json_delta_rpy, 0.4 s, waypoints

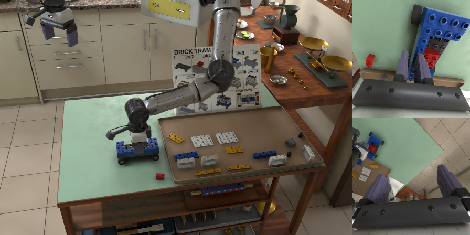R 593 -140 437, 0 0 -100, 0 -100 0, 94. L 591 160 67, -1 0 -100, -76 -65 1, 15. Base. Camera 1385 711 958, -71 -36 -61, -47 88 4

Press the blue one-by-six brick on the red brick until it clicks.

{"right": {"position": {"x": 0.0, "y": 0.1, "z": 0.0}}, "left": {"position": {"x": -21.6, "y": 33.5, "z": 22.8}, "grip": 0.27}, "base": {"forward": 0.0, "left": 0.1, "turn_left": 0.0}}
